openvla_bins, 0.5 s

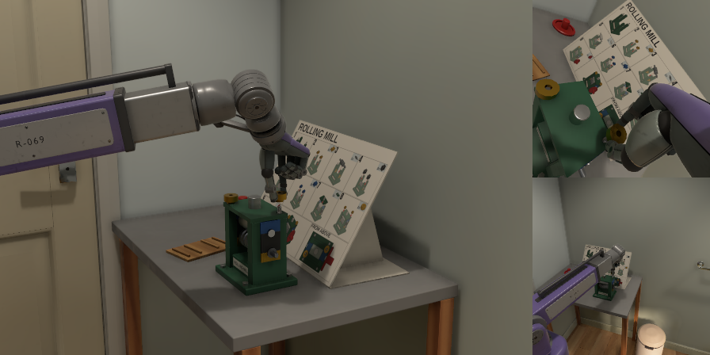R 25 28 1378, 1 97 24, 53 -21 82, 5, tips 16 28 122, 15 65 123, 7 32 70, -8 29 64, -17 31 57. Base. Camera 555, -1 -97 -25

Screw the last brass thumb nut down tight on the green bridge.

128 131 128 128 128 128 0 128 128 128 128 128 128 128 128 128 128 128 128 128 128 128 128 128 128
